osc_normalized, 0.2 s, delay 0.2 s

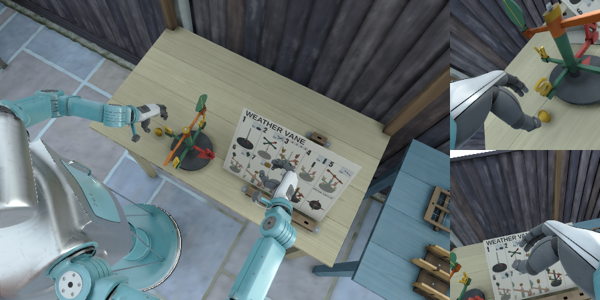R 572 -272 332, 7 76 -64, 100 -8 0, 30, tips 15 24 124, 24 69 125, 7 69 125. L 415 167 114, 2 -2 -100, -99 -15 -1, 62, tips 15 -8 125, 23 -85 125, 7 -85 125. Base. Camera 300 -429 1266, 21 28 -94, 79 -61 -1

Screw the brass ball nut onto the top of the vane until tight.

[0.000, 0.000, 0.000, 0.000, 0.000, 0.000, 0.37, 0.000, 0.000, 0.000, 0.000, 0.000, 0.000, 0.000, 0.000, 0.000, -0.002, 0.010, -0.086, 0.006, -0.009, 0.041, -0.30, 0.000, 0.000, 0.000, 0.000, 0.000, 0.000, 0.000, 0.000, 0.000, 0.000, 0.000, 0.000]
